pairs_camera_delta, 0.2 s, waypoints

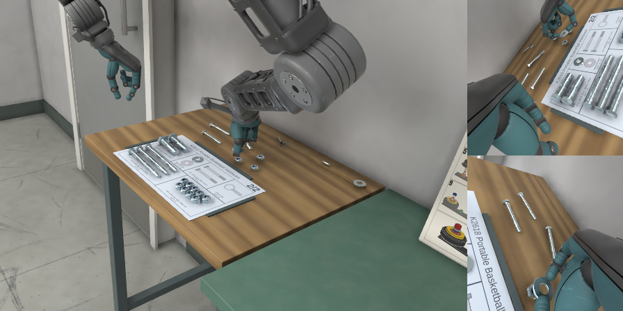R 15 -8 1173, -6 89 46, 21 -43 88, 13, tips 18 27 107, 17 66 108, 7 45 64, -10 42 57. L -289 -159 1228, -15 88 45, -99 -10 -13, 4, tips 15 -33 124, 16 -61 126, 6 -44 74, -10 -40 66. Base. Camera 568, 5 -89 -46

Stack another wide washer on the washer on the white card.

R: position x=-54 y=-5 z=+4 rotation rx=+0.0 ry=-0.1 rz=+0.0 grip=-13 thumb thumb_x=-1 thumb_y=+2 thumb_z=-2 index index_x=+1 index_y=-5 index_z=-2 middle middle_x=+0 middle_y=+0 middle_z=+0 ring ring_x=+0 ring_y=+0 ring_z=+0 | L: position x=+0 y=+0 z=+0 thumb thumb_x=+0 thumb_y=+0 thumb_z=+0 index index_x=+0 index_y=+1 index_z=+0 middle middle_x=+0 middle_y=+0 middle_z=+0 ring ring_x=+0 ring_y=-1 ring_z=-1 | base forward=+0 left=+0 turn_left=+0.0
